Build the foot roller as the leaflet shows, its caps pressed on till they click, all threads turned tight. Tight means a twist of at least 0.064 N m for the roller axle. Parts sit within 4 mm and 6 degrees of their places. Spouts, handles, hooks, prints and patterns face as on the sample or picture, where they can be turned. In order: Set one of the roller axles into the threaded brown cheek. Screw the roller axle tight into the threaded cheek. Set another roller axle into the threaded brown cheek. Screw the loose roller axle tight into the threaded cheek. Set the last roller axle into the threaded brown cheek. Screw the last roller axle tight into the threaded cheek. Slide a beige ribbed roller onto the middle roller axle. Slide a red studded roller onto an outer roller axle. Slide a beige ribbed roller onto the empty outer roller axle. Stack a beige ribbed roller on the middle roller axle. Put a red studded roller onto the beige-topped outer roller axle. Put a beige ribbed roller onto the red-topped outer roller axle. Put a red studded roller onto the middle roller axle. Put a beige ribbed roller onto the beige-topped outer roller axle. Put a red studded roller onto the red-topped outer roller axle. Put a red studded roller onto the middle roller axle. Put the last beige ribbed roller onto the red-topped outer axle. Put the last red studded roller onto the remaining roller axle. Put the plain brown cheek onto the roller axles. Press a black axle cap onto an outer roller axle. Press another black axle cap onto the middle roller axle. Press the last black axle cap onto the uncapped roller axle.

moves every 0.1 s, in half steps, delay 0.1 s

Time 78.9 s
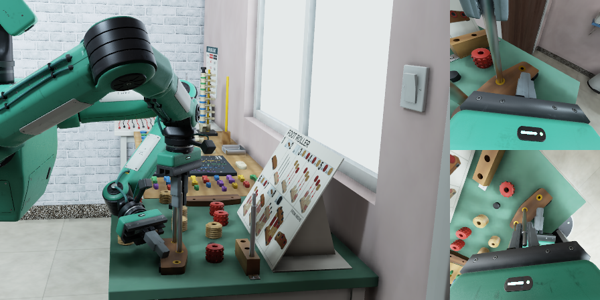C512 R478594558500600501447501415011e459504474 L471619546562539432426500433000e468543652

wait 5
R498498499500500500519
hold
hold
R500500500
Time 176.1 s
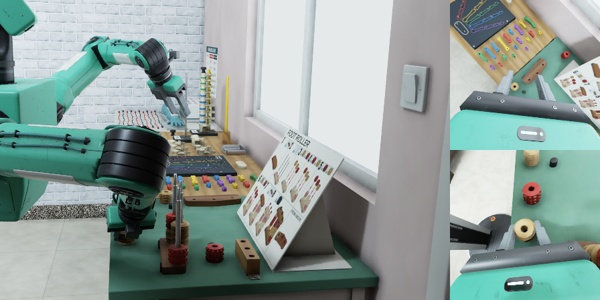C512 R442623583476569568595500532041e467545462 L469555671538582543576499435051e394514723

R505458487501504498500
R513434473500510500500
R519420460500518500500e454448440
R526410450500524500500e440442432
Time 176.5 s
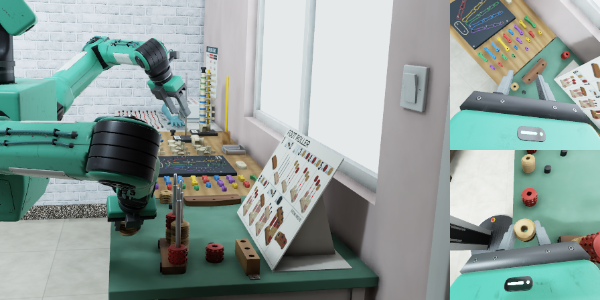C512 R445613579480569569596500527041e463541457 L469555671538582543576499435051e394514723

R530410445498526499500
R530410443500528500500
R530410443500528500500
R532408444500528500500
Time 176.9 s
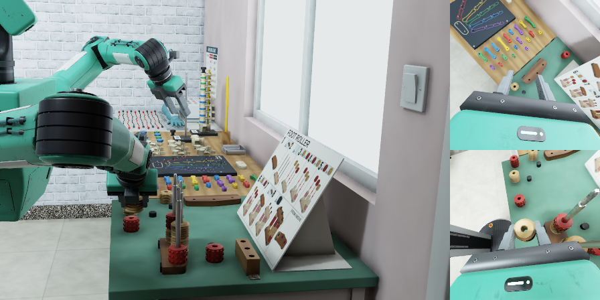C512 R451594567494569572600500508041e449530441 L469555671538582543576499435051e394514723

R531410446500528500500e421476444
R531412446500528500500
R528418449500524500500
R521440463500518500500
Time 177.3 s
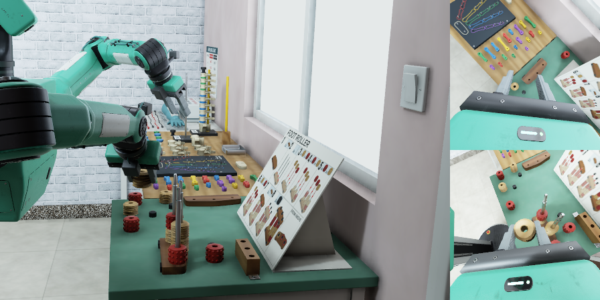C512 R458576556509569572599500488041e432526428 L469555671538582543576499435051e394514723

R513464477500512500500
R505482491
hold
hold
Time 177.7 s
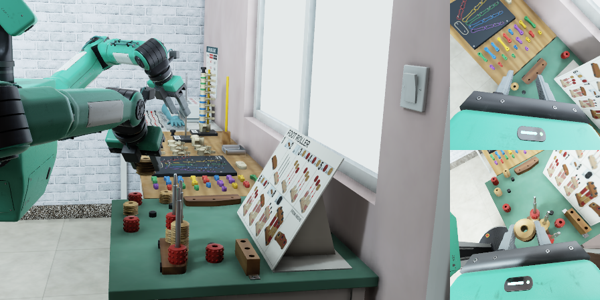C512 R460569552514569571598500481041e425526424 L469555670538582543576499435051e394514723

hold
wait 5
R519502495
R542504486
R562506479e508510501
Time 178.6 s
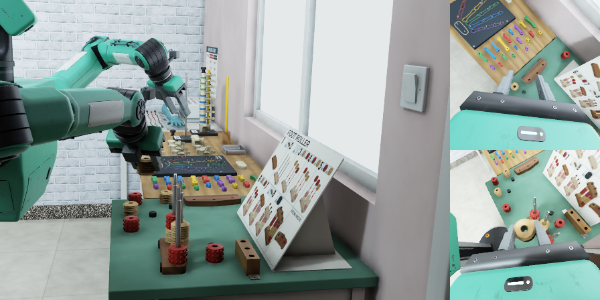C512 R460569552514569571598500481041e426526424 L469555670538582543576499435051e394514723

R569506475e509508504
R562510479
R547514484
R527518491
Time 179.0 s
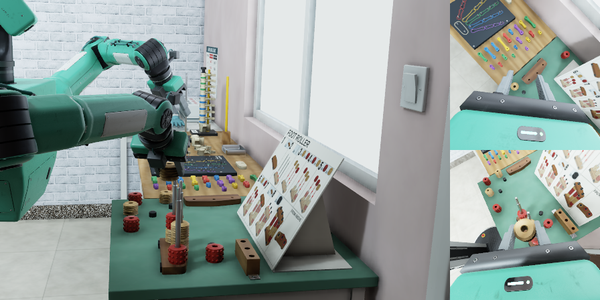C512 R475571547513569571598501481041e427528425 L469555670538582543576500435051e394514723

R510526495
R501538498
R498554499
R498572499
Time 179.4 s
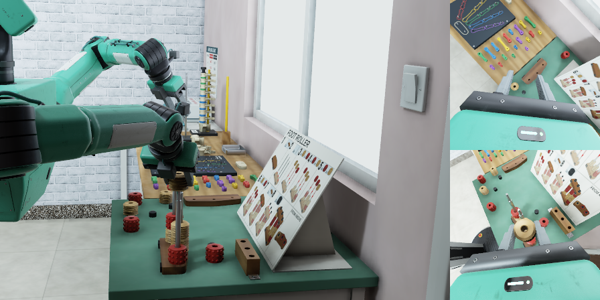C512 R479577546514569571598500481041e429531425 L469555670538582543576499435051e394514723

R498586499e517520506
R498596499
R497598501
R497584501
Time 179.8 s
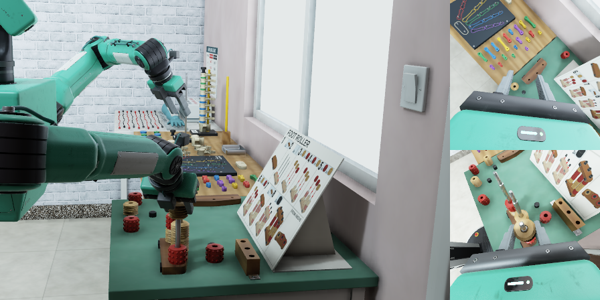C512 R479592546514569571598500481041e432536426 L469555670538582543576499435051e394514723

R498562499
R498534499
R498514499
hold
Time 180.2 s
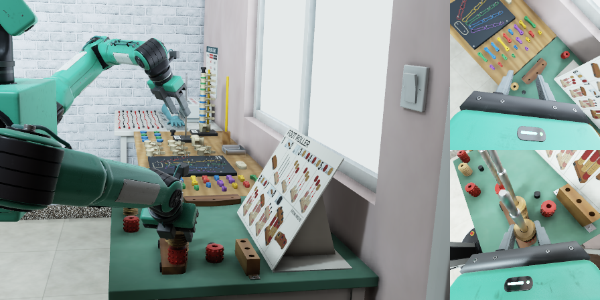C512 R479608546514569571598500481041e435541427 L469555670538582543576499435051e394514723

R498500499500500500510
R497498501500500500508
hold
hold
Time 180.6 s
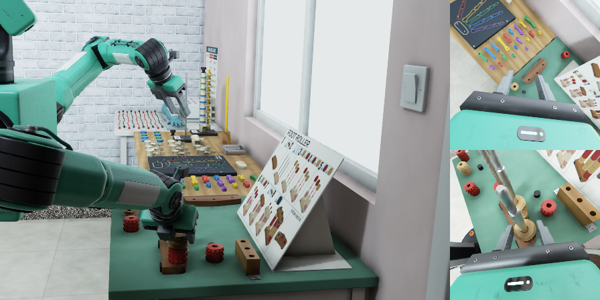C512 R479609546514570571598500481049e435541427 L469555670538582543576499435051e394514723

hold
hold
R496482483e483494489
R494464472
R494440472501502498500
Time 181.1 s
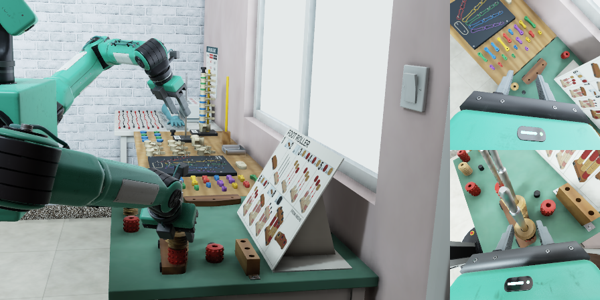C512 R479608545514570571598500481049e434541426 L469555671538582543576500435051e394514723

R497424486500504500500
R505408510500506500500
R510400530500508500519e513450518
R510398540500508500500
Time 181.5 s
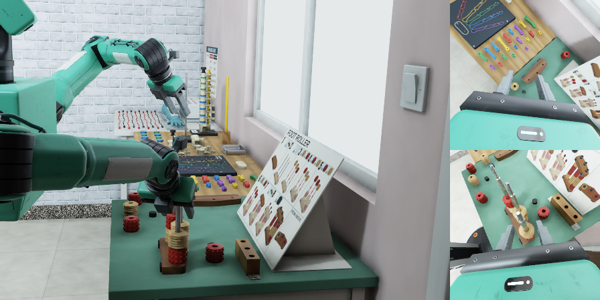C512 R479590543516569570597500477049e428537423 L468555670538582543576499435051e394514723

R508398546500510500500
R496418554500514500500
R482440564501520498500
R467468575501524498500e536412563
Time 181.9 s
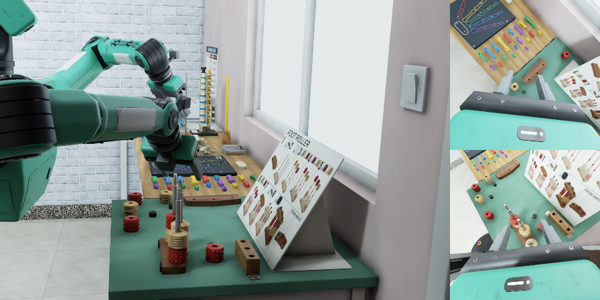C512 R480572553522570568595500469068e432525429 L469555670538582543576500435051e394514723

R456488582500528500500e546418575
R449496588500532500500e565444589
R449498590502534501500
R448498591503534499500
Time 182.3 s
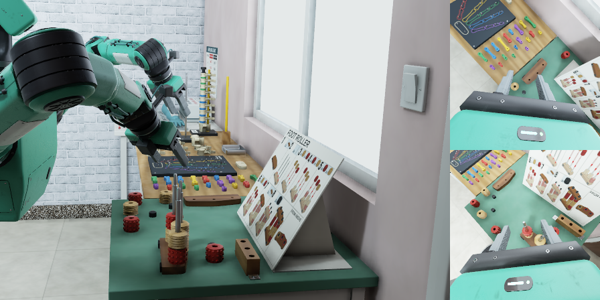C512 R471569571536570562587499450068e442509444 L468555671538582543576499435051e394514723

R445498593503534499500
R443498592503534499500e561450665
R445502588502534501500e542448675
R449520572502528501500e528468661
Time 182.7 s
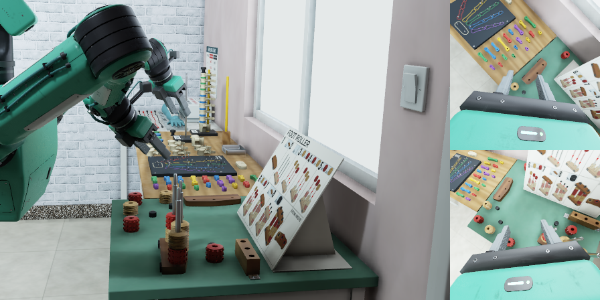C512 R460569590550569552572499431068e457500474 L469555671538582543576500435051e394514723

R452544552502522501500
R458570531502516501500
R463592514500510500500e535548605
R464604505500508500500e538562598
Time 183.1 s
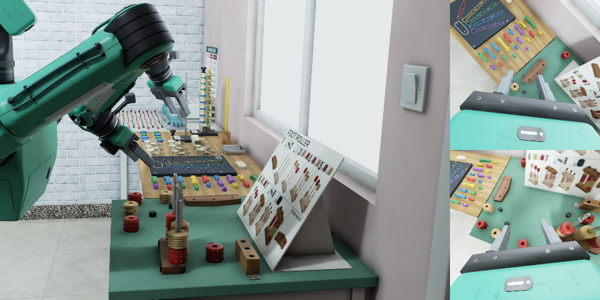C512 R451580600557569544561500421068e463498504 L468555671538582543576499435051e395514723

R464606504500506500500e531572598
R466602504500506500500e524576593
R467596502500506500500e518578586
R474574501e512564563
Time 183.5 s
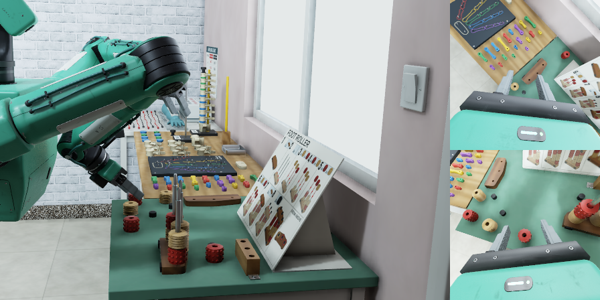C512 R444603602559569541557500418068e469512525 L469555671538582543576499435051e395514723

R483548500500502500500e506544541
R492522499500502500500e502520518
hold
hold
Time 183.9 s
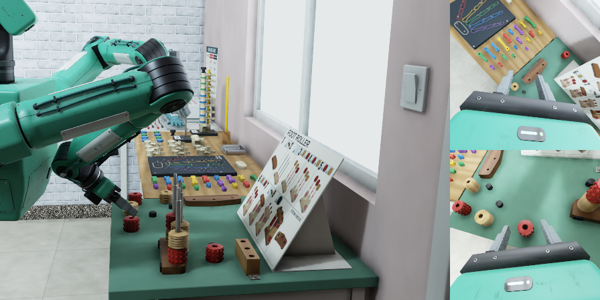C512 R441612602560569540556500417068e470522536 L469555671538582543576499435051e395513723

R499498497
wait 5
R499498497
hold
R499498497
hold
hold
R503516503
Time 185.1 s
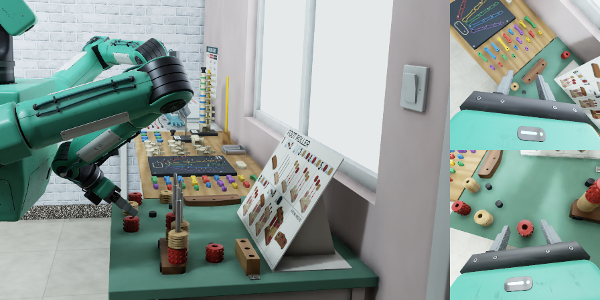C512 R441612602560569540556500417068e470522535 L469555671538582543576499435051e395514723

R507534509
R511546511502500501500e505536515
R512544509e503532514
R509534505
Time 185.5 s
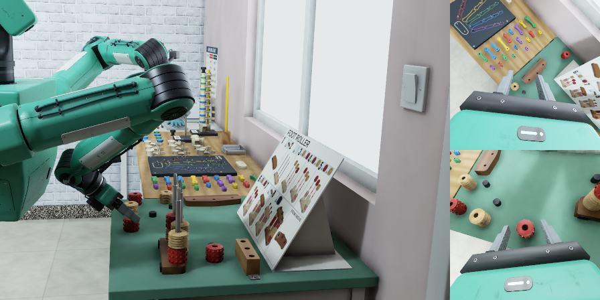C512 R443618603560569540556500417068e471526537 L469555671538582543576499435051e395514723

R503520503
R500508500
hold
hold
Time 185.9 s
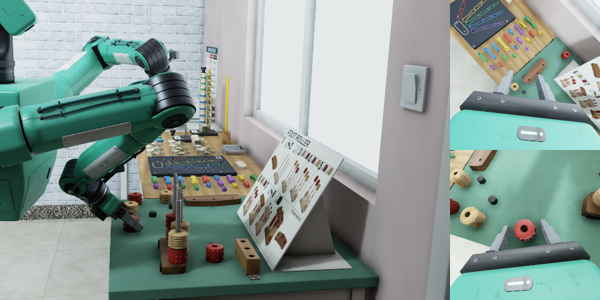C512 R444623604560569540556500417068e472530539 L469555671538582543576499435051e395514723

R499498497500500500460
R499498497500500500460
R498498499500500500460
R498500499500500500490
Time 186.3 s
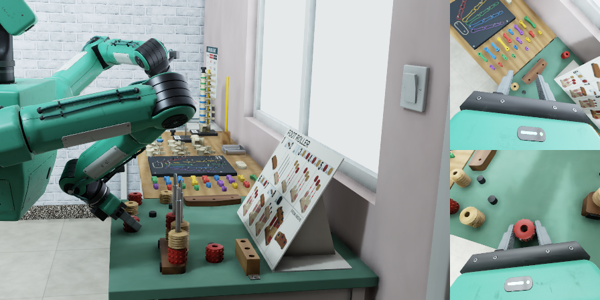C512 R444623604560569540556500417042e472530538 L469555671538582543576499435051e395514723

R498500499500500500490
R499498497500500500490
hold
hold
hold
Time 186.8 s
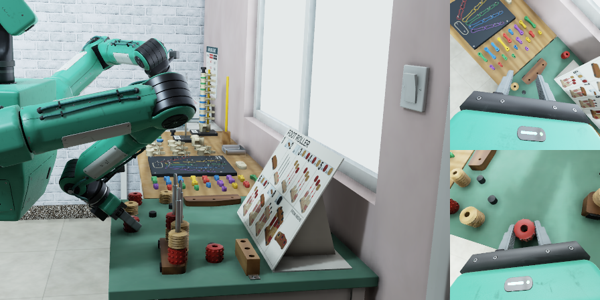C512 R444623604559570540556500417042e472530538 L469555671538582543576499435051e395514723

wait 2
R498482495501502498500
R499462491
R508440479500506500500e496450466
R518424469500512500500e494436448
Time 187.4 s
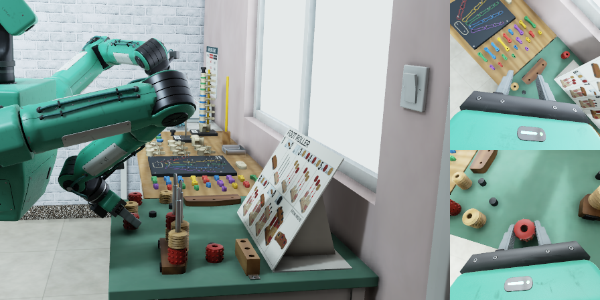C512 R444620604560569540555500417042e472528537 L469555671538582543576499435051e395514723

R528416459500514500500e492432431
R534416455500516500500e489434423
R537414454500518500500e484434419
R537416454501518498500e479438419
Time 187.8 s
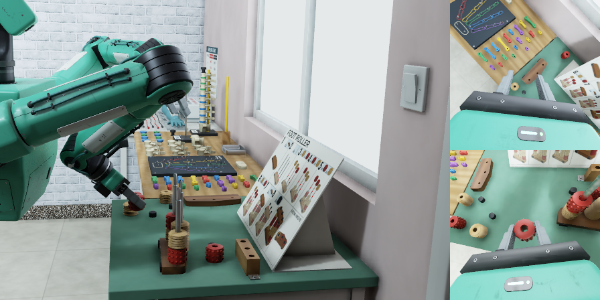C512 R450603596563569534547500412042e470514524 L469555671538582543576499435051e395513723

R538418450501518498500e475442415
R542422447500520500500e472448410
R543426444500522500500
R546428441500522500500
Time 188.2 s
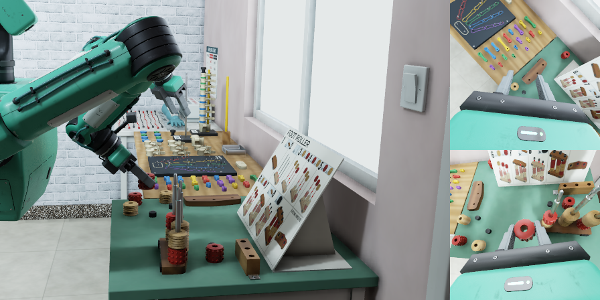C512 R458587586567569525535500406042e465502506 L469555671538582543576499435051e394514723

R546434441498522499500
R542438445498522499500e467474430
R531454458501518498500e474480451
R519470473501510498500
